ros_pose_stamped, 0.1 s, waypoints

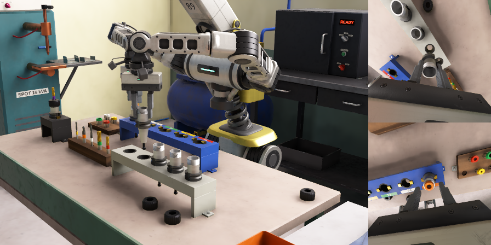R 323 -178 170, 0 0 -100, 4 -100 0, 46. L 520 168 216, 0 0 -100, 71 -71 0, 31. Base. Camera 1236 1234 561, -61 -74 -28, -77 63 0
right_pose: {position: {x: 0.3235, y: -0.1783, z: 0.1699}, orientation: {x: -1.000, y: -0.018, z: -0.001, w: 0.001}}
right_gripper: {position: 0.0460}
left_pose: {position: {x: 0.5200, y: 0.1685, z: 0.2165}, orientation: {x: -0.924, y: -0.381, z: 0.000, w: 0.002}}
left_gripper: {position: 0.0313}
base: {forward: 0.0000, left: 0.0000, turn_left: 0.000}

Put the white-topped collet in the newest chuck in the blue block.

right_pose: {position: {x: 0.3184, y: -0.1987, z: 0.1832}, orientation: {x: -1.000, y: -0.023, z: 0.001, w: -0.001}}
left_pose: {position: {x: 0.4990, y: 0.1442, z: 0.2273}, orientation: {x: -0.949, y: -0.314, z: 0.000, w: 0.002}}
left_gripper: {position: 0.0000}
base: {forward: 0.0009, left: 0.0000, turn_left: 0.000}
